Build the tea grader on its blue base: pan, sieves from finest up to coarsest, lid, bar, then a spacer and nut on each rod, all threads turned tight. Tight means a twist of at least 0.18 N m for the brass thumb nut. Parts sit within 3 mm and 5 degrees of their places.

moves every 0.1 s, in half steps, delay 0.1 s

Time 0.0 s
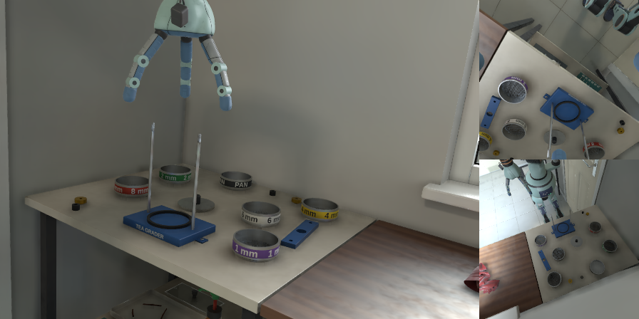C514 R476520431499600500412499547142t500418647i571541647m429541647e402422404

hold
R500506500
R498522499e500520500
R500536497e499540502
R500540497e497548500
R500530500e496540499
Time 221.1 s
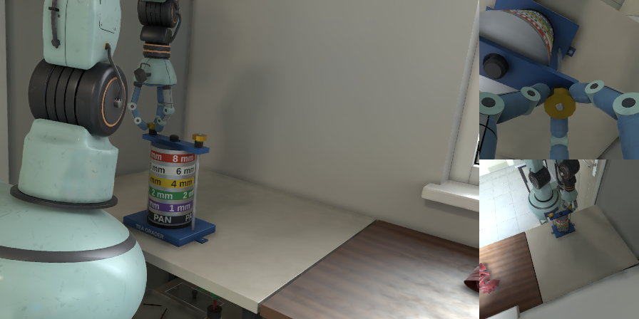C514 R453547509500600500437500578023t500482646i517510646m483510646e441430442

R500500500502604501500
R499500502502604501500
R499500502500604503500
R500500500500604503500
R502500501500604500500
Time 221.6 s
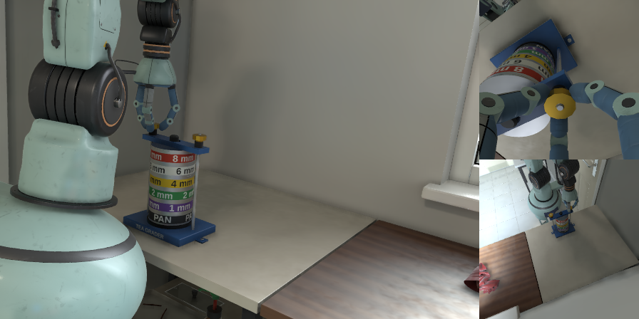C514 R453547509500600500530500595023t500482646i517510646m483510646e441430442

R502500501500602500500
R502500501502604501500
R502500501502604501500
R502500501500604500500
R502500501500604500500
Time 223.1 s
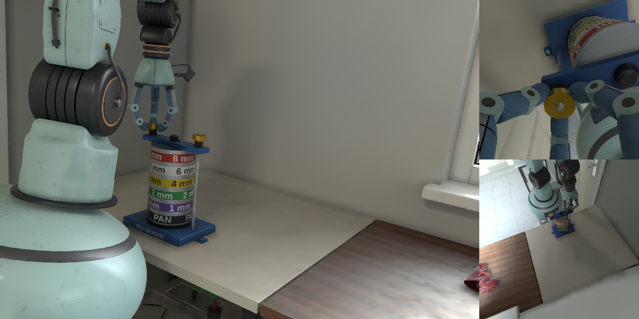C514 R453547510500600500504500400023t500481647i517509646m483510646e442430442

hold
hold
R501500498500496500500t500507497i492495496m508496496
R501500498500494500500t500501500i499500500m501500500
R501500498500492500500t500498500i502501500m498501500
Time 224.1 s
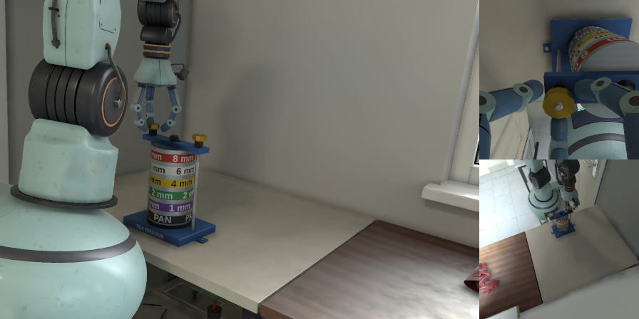C514 R453547509500600500556500417037t500473646i523513646m477514646e441430442

R500500500498396499500
R500500500500396500500
R500500500500396500500
R500500500500396500500
R500500500500396500500
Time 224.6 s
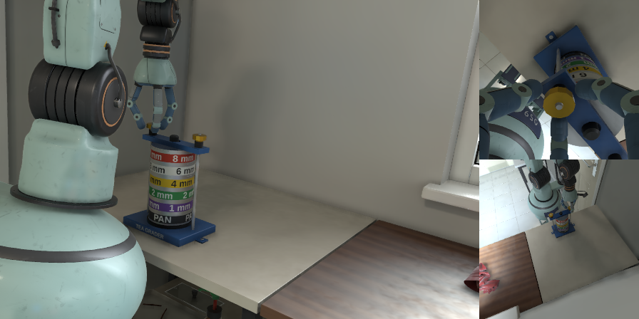C514 R453547509500600500600500500037t500473647i523513646m477513646e441430442

R500500500501396498500
R500500500501396498500
R500500500498396499500
R500500500498396499500
R500500500500398500500
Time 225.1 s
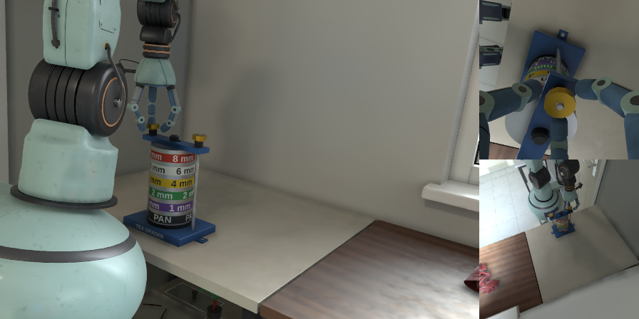C514 R453547509500600500555500583037t500473647i523513646m477513646e441430442

R501500498500398500500
R500500500498396499500
R500500500498394499500
R502500501500396500500
R500500500500398500500
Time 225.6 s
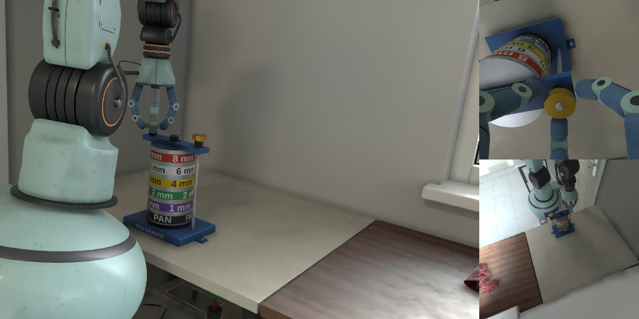C514 R453547509500600500454500589037t500473647i523513646m477513646e441430442

R500500500501396498500
R500500500501396498500
R500500500498394499500
R500500500498396499500
R500500500501404498500
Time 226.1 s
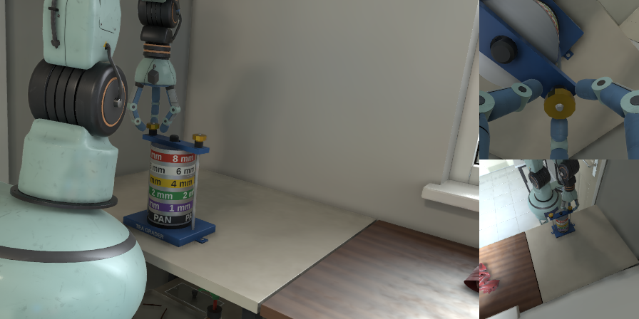C514 R453547509500600500402500521037t500473647i523513646m477513646e441430442

R500500500501438498500
R500500500500478500500
hold
hold
R500500500500504500500t500506499i496498500m503498500
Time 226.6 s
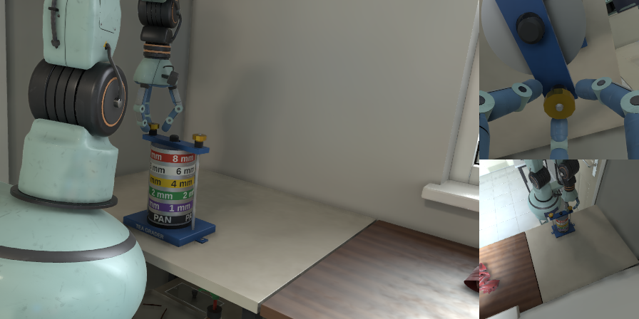C514 R453547509500600500400500494037t500474647i523513646m477513646e441430442

R500500500500506500500t500506499
R500500500500506500500t500505500i496498500m503498500
R500500500500514500500t500504500i496498500m504498500
R500500500500548500500t500504500i496498500
R500500500500584500500t500499500i496498500m504498500
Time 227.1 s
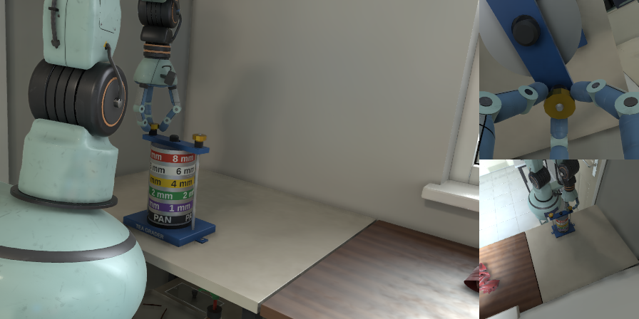C514 R453547509500600500402500522026t500480647i518510647m481511647e441430442

R498502499500602500500t500503498i496498498m503498498
R498502499500602500500t500508497i490495495m509494496
R500500500502604501500t500513494i485492491m514491492
R500500500502606501500t500513495i484492492m515490492
R500500500500604503500t500513494
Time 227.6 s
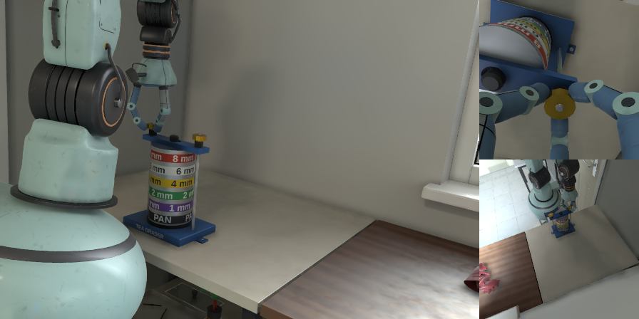C514 R453547509500600500462500593023t500481646i517509646m483511646e441430441

R500500503500604503500
R500500503500606500500
R500500500500604500500t500512495i484493492
R502500501502604501500
R502500501502604501500
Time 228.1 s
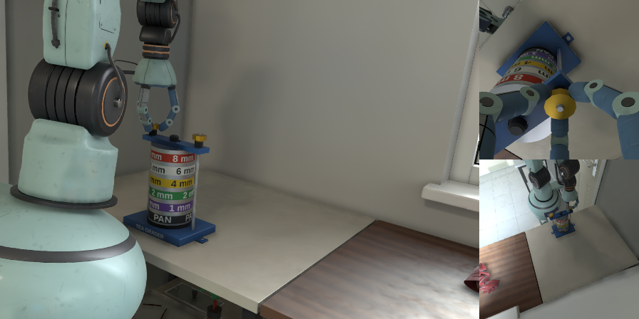C514 R453547509500600500548500588023t500481646i517509646m483510646e441430442

R502500501500606500500
R502500501500604500500
R502500501502604501500
R503500500502606501500
R503500500500604500500
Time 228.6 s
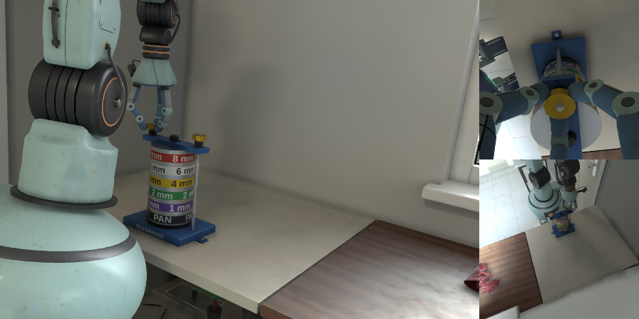C514 R453547509500600500600500499023t500480646i518508646m484511646e442430442

R501500498500604500500m512490493
R501500498502604501500
R501500498502604501500t500513494i482496492m511488493
R501500498500606500500
R501500498500606500500
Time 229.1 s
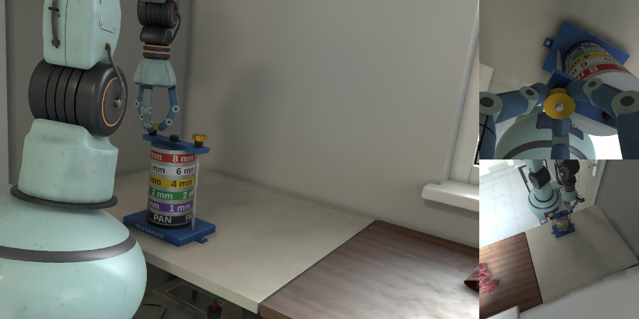C514 R453547510500600500555500417023t500481646i518507646m484511646e442430442

R501500498500606500500
R501500498499598502500
R501500498499562502500i482498492m510487493
hold
hold
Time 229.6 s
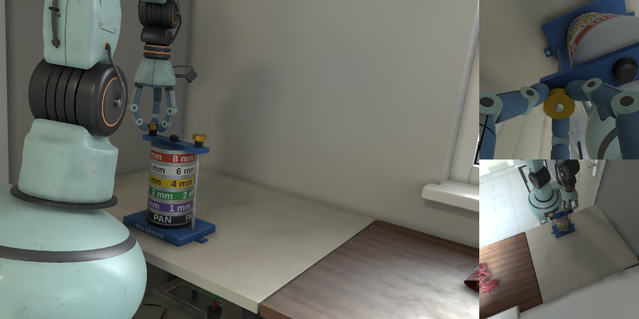C514 R453547510500600500502500400022t500481646i518506646m484511646e442431442

hold
R500500500500498500500t500507498i491499497m505493497
R498500499500494500500t500499500i499500500m501500500
R500500497500494500500t500498500i502501500m498501500
R501500498500488500500t500496500i503502500m496502500
R500500500500454500500t500496500i503503500m496502500
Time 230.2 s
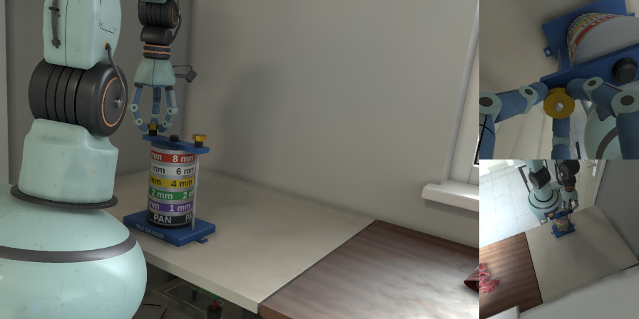C514 R453547509500600500506500400027t500478647i520506646m483512646e442430442

R500500500501420498500
R500500500500404497500i502502500m498500500
R500500500498402499500i501503500
R500500500500400500500t500499500i501503500m498499500
R500500500500402500500i500503500
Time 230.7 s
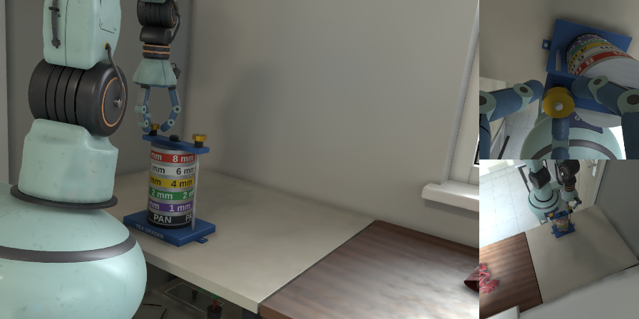C514 R453547509500600500575500433034t500475647i523510646m479513646e442430442

R500500500500402500500
R500500500500400500500
R500500500500400500500
R500500500498400499500
R500500500500400497500
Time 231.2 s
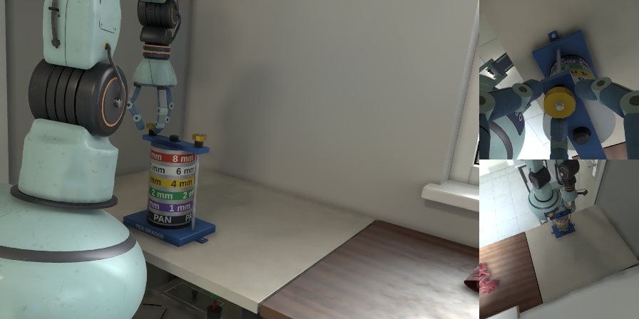C514 R453547509500600500596500529036t500474647i523513646m478513646e442430442

R500500500500402500500
R500500500500402500500
R502500501500402500500
R500500500498400499500
R500500500498400499500
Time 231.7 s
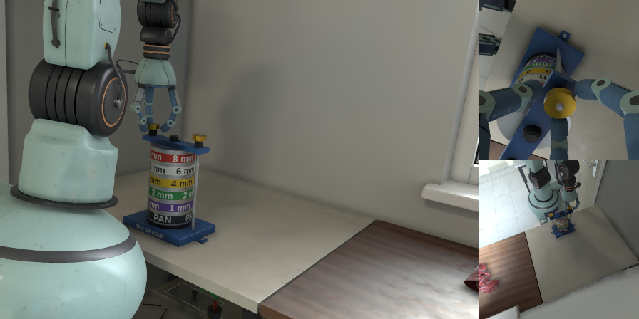C514 R453547509500600500534500594036t500474647i523513646m478513646e442430442

R500500500500400500500
R500500500500408500500
R500500500500442500500
hold
hold
